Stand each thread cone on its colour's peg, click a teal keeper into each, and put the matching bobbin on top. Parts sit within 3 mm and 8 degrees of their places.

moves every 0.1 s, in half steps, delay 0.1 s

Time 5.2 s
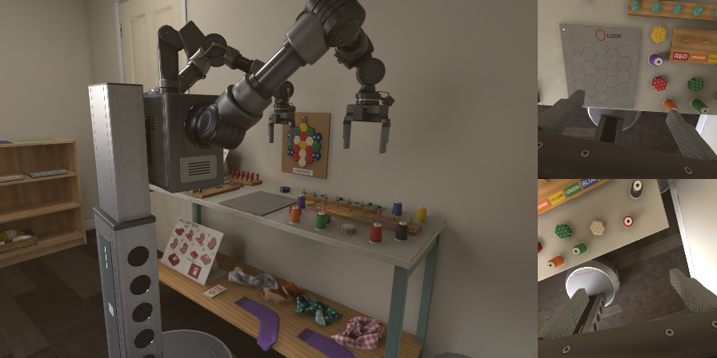C513 R569531488500600500566500425110e533452438 L513539590500600500566500425110e446448588

hold
B500500497
B500500491
B499500481
B499500471
R500500496 B499500462
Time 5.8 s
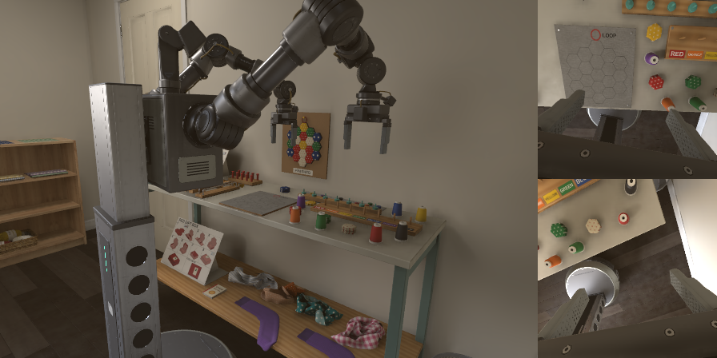C513 R568531483500600500564500423110e531452434 L515539587500600500564500423110e448448588

B499500454
R498500496 L501500497 B498500446
B498500440
B498500434
R499498498 L499498498 B497500427
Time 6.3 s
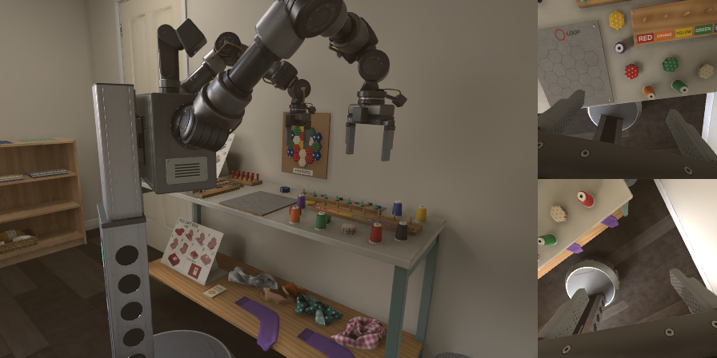C513 R560531452500600500548500412110e516452414 L529539565500600500548500412110e461448579

B497500424
R499500498 B497500421
B498500419
R498500501 L500500500 B498500417
B497500416
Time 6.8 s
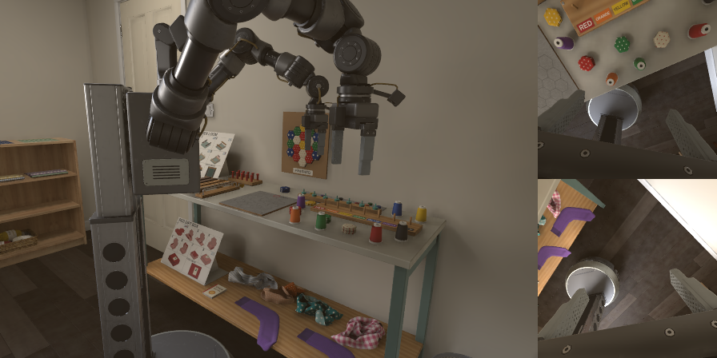C513 R538531411500600500520500402110e484452387 L540539527500600500520500402110e479448561

B497500417
B497500420
B497500423
B497500429
B498500434
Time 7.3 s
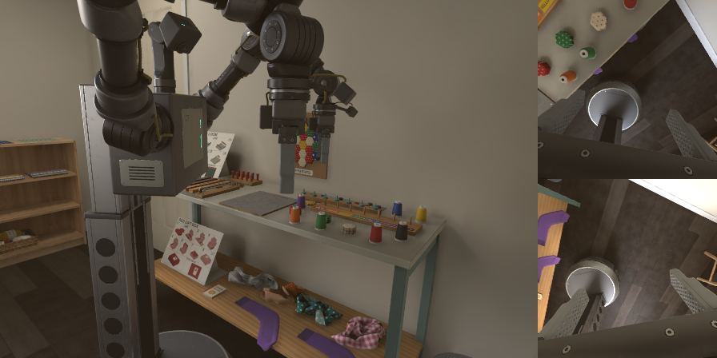C513 R503531377500600500491500400110e445452370 L539539488500600500491500400110e491448538

B498500440
B498500447
R501498502 L500500504 B499500455
B499500465
R504498503 B499500474
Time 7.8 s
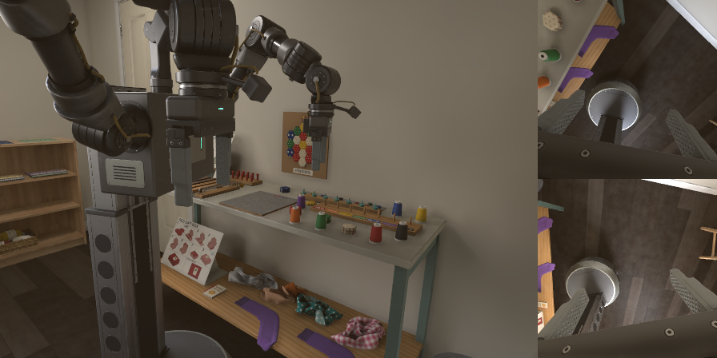C513 R475531361500600500471500404110e415452366 L533539463500600500471500404110e496448520

R505500504 B499500483
R505500504 L502500504 B500500492
hold
hold
hold
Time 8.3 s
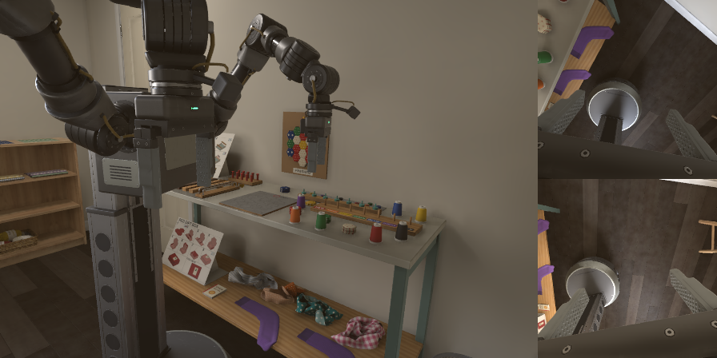C513 R469531359500600500467500406110e407452366 L531539458500600500467500406110e496448515

hold
hold
L507518526500488500460
L515536555500476500460
L522552581500466500460
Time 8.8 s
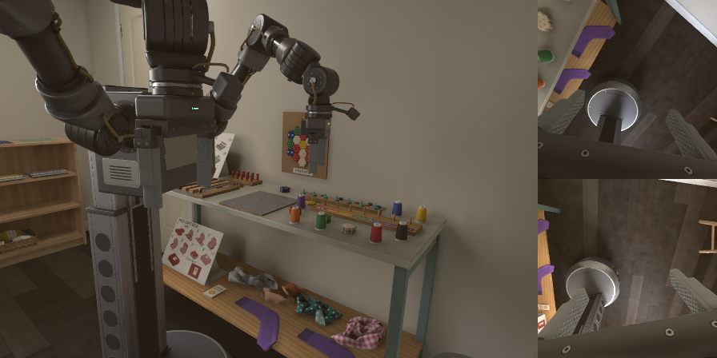C513 R469531358500600500467500406110e407452366 L531541461500600500472500404110e497448516

L523558592500462500500e556512565
L523564596500458500460e574528579
L524564594500458500470e577540584
L524564594500458500500e577550588
L524562594500460500500e574558590
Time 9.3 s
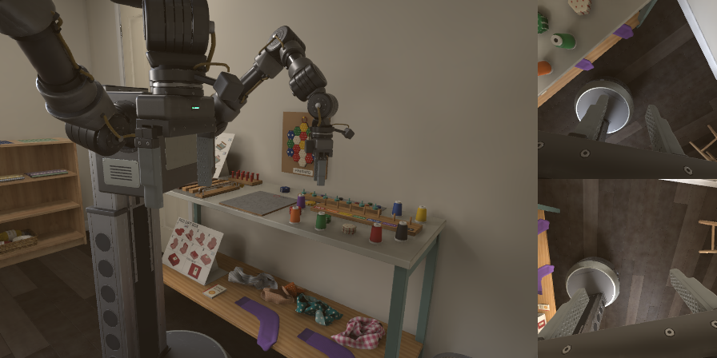C513 R469531359500600500467500406110e407452366 L537556483500600500505500400050e512453533

L525562595500460500500e571566594
L525562595500460500500e560568590
L525564595500458500500e552574592
L524564594500458500500e543578592
L524564594502458499500e535578590
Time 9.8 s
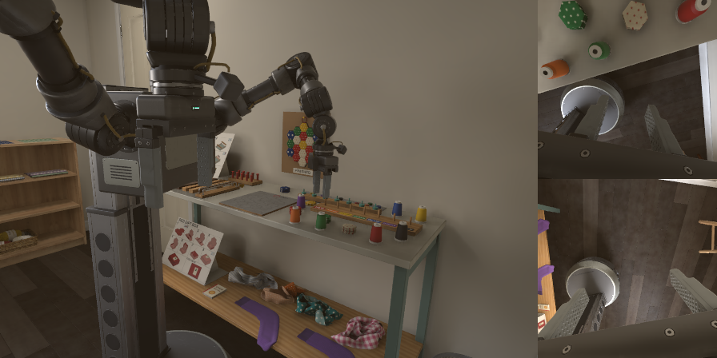C513 R470531359500600500467500406110e407452366 L543571506500600499539499408050e528468557

L522564590502460499500e524568582
L519560576500464500500e518568570
L514554558500470500500e512560554
L508534532500482500500
hold
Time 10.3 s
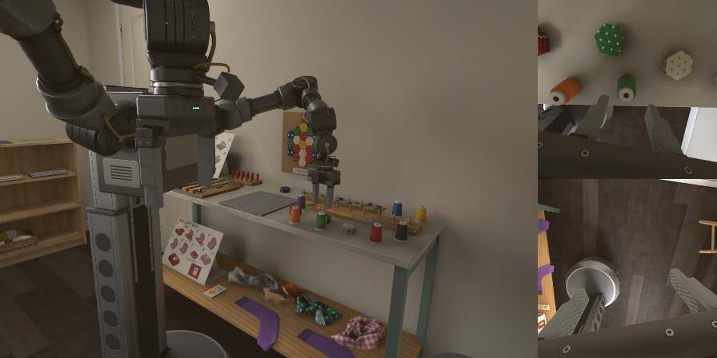C513 R470531359500600500467500406110e407452366 L548586524500600500565500424050e534486576

hold
hold
hold
L499522498
L499542498
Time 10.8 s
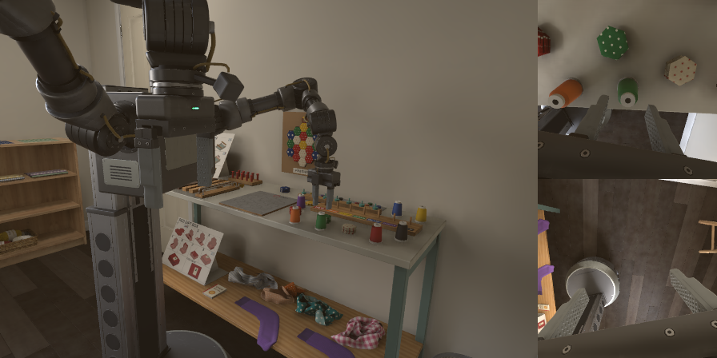C513 R469531359500600500467500406110e407452366 L548587525500600500566500425050e534487577

L499554498
L501548497
L500532500
L498514501
L499500503500500500500
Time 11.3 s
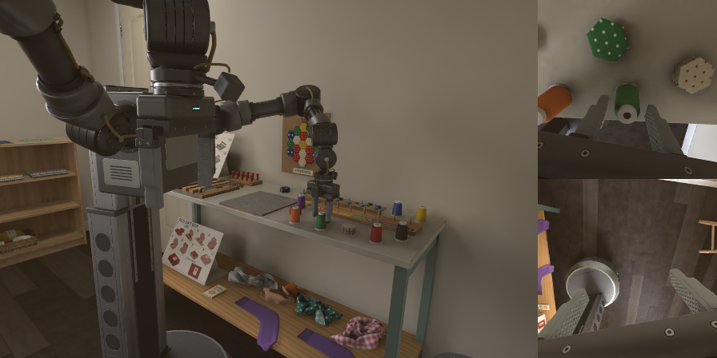C513 R470531359500600500467500406110e407452366 L548597524500600500566500424050e537495575

L498500501500500500479
hold
hold
hold
hold
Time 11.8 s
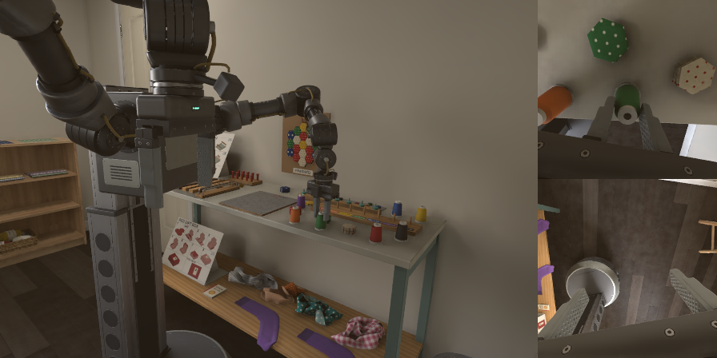C513 R470531359500600500467500406110e407452366 L548597524500600500566500424033e537495575

hold
L503470501500492500492
L509440504500482500500
L529422517500474500500
L548430532500470500500
L571454546500468500500
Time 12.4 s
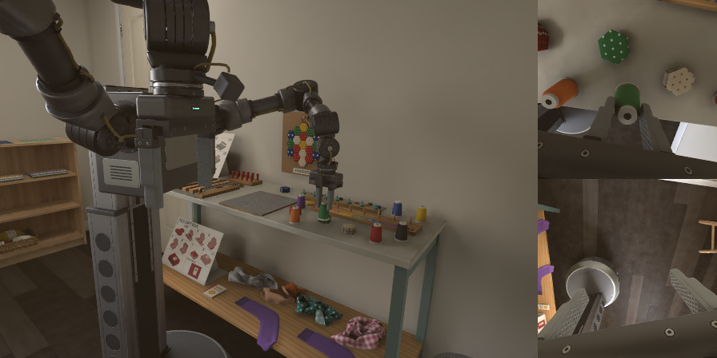C513 R469531359500600500467500406110e407452366 L551586526500600500575500433033e535489578

L588476556500466500500
L595492561500464500500
L597494562500464500500
L595494561502464499500
L595494561502464499500
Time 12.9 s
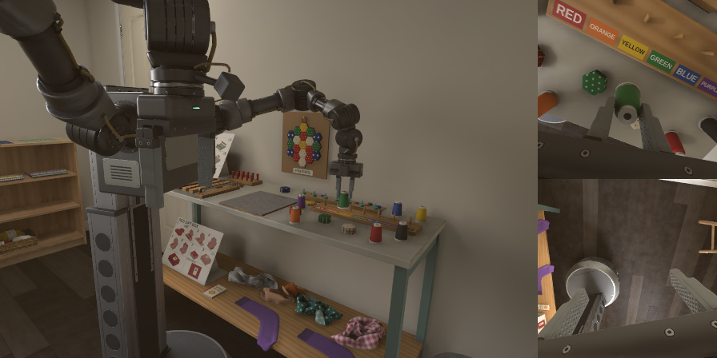C513 R470531359500600500467500406110e407452366 L573581540499600499591500458033e533489583

L594498560502466499500
L591502559502468499500
L574508547501472497500
L553512533501478497500
L527510518
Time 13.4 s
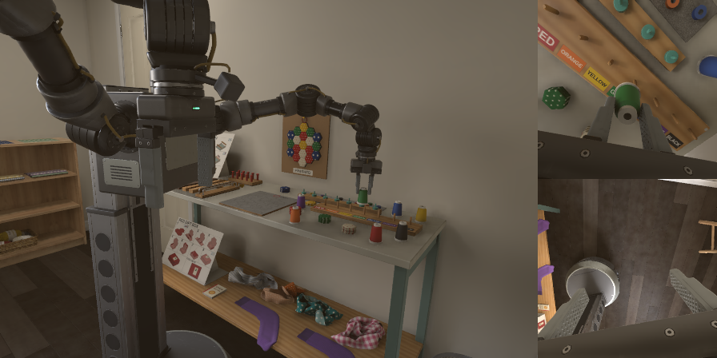C513 R470531359500600500467500406110e407452366 L593581554499600500599500484033e536494576

L512504505
L503500501
L500498500500500500500
hold
L500508500
L499526498
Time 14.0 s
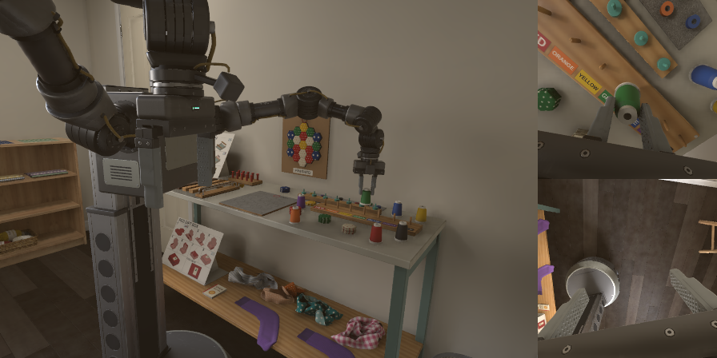C513 R470531359500600500467500406110e407452366 L596582556500600500599500487033e537496573

L497544499
L498556501
L498550501
L500528500
hold
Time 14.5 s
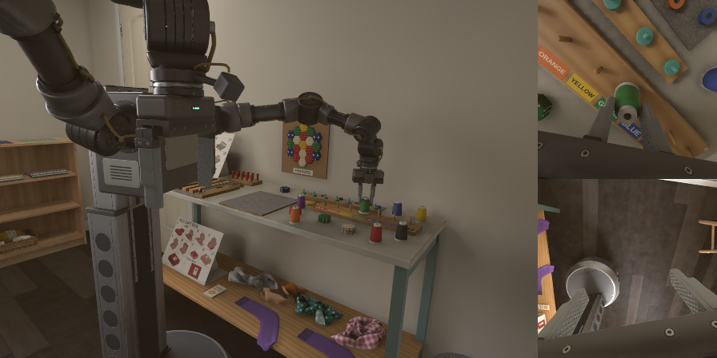C513 R470531359500600500467500406110e407452366 L595592555500600500599500487033e538503573

L500500500
hold
L500500500500500500513
hold
hold
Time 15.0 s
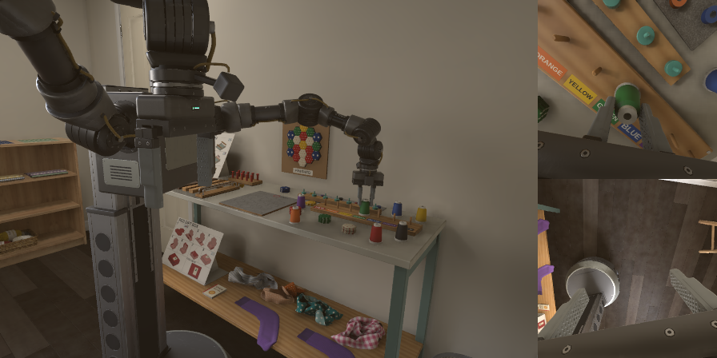C513 R470531359500600500467500406110e407452366 L595593555500600500599500487035e539503573

hold
hold
hold
L500466500500498500504
L497434499500496500500
L485418497500494500500
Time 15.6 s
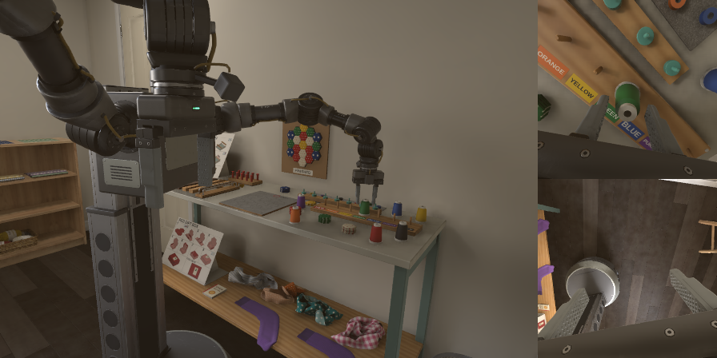C513 R470531359500600500467500406110e407452366 L596590555500600500599500488050e538502573

L462432492500492500500
L433464488500490500500
L408494482500488500500
L390512478498486501500
L381514474498486501500
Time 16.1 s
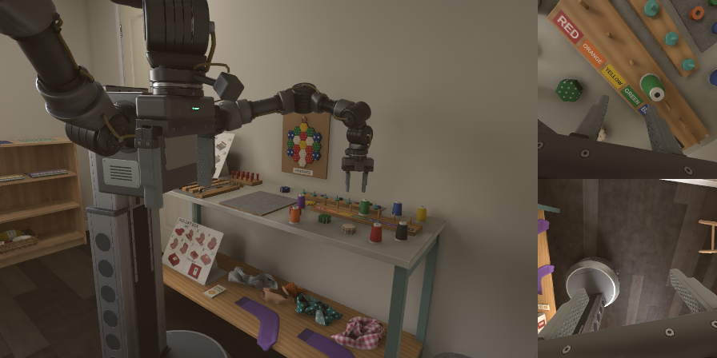C513 R470531359500600500467500406110e407452366 L581579552501600500600499496050e534492584

L378516473499486503500
L377516471501486502500
L378516473501486502500e490502528
L378516473500486500500e492492515
L379516475499486503500e496492502
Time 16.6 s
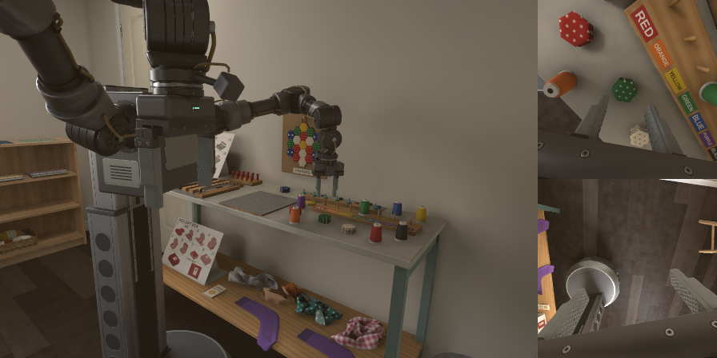C513 R470531359500600500467500406110e407452366 L552583546501600500600499508050e530493597

L379516475499486503500e502498495
L391514477499486503500e506502486
L414512481499490503500
L449508488499494503500
L479504495
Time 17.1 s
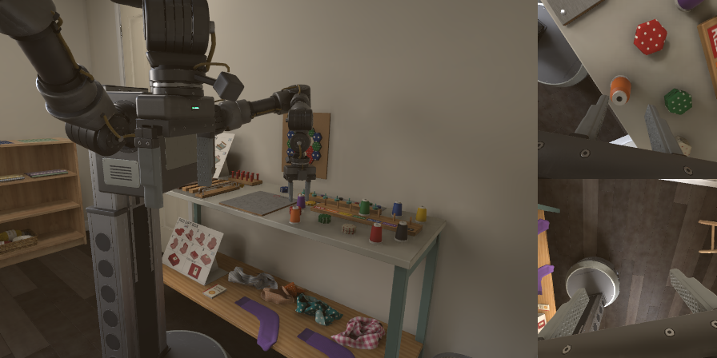C513 R469531359500600500467500406110e407452366 L527586540500600500598500518050e530492596

hold
hold
hold
L497522499
L497544499
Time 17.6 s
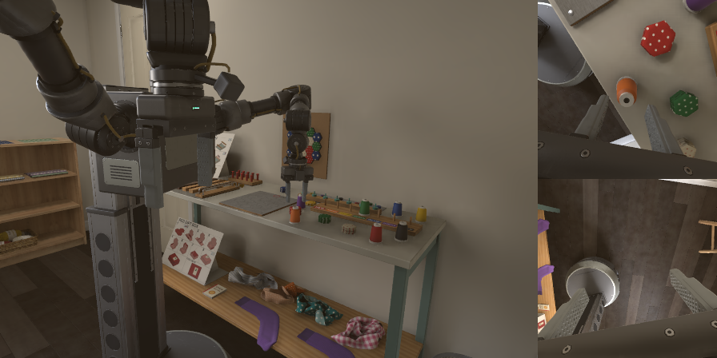C513 R470531359500600500467500406110e407452366 L526586540500600500598500519050e530492595

L497556499
L500550500
L500532500
L500514500
hold
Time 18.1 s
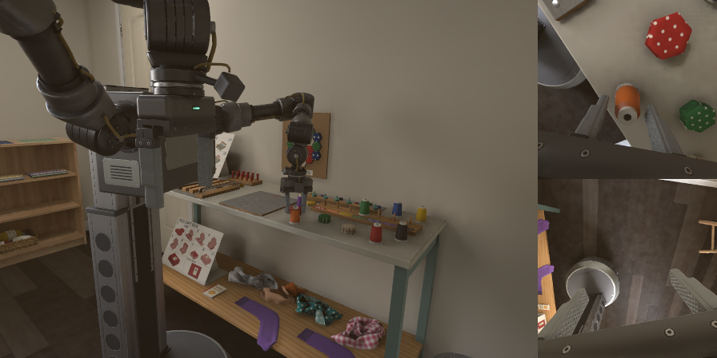C513 R470531359500600500467500406110e407452366 L526597540500600500598500519050e533500593

L500498500500500500479
hold
hold
L500500500
hold
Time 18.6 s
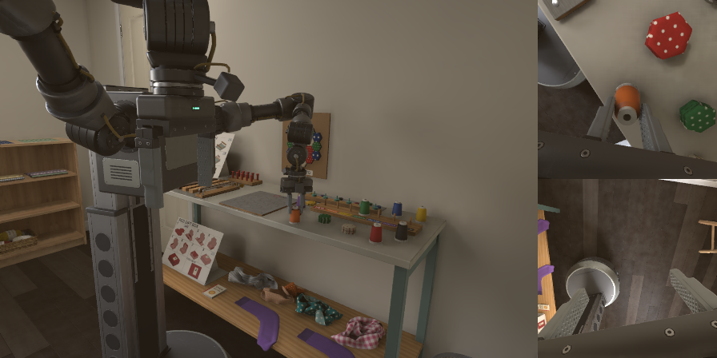C513 R469531359500600500467500406110e407452366 L526597540500600500598500519033e533500593

hold
L500500500500500500495
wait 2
L501470502500492500492
L508440507502482499500
L528424519500474500500e474444529
L548432536500468500500
L571452551500466500500
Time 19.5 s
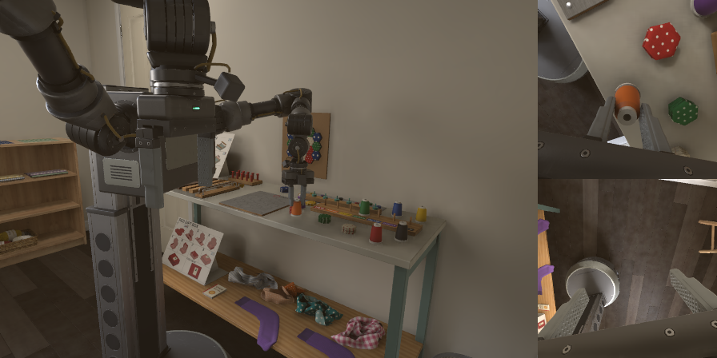C513 R470531359500600500467500406110e407452366 L528588541500600500596500528033e530494596

L586476561500464500500
L593492567500466500500
L594496568502466499500
L594494568502466499500
L593494567502464499500
